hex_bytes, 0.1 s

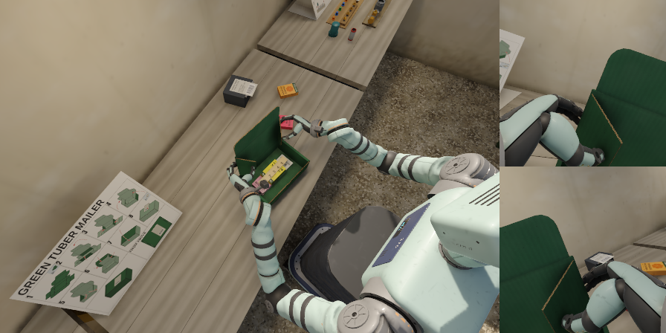R 85 761 476, -86 43 -27, -29 0 96, 48, tips 12 9 104, 18 70 106, 3 70 106. L -54 761 333, 25 43 87, 96 -1 -27, 49, tips 12 -8 104, 18 -70 106, 3 -71 105. Base. Camera 937, -4 92 40, 100 4 0

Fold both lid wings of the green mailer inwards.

8008078047DB7FD81567F8008008008008008008008008008047FD80282380E7F163F800800800800800800800800800800800800
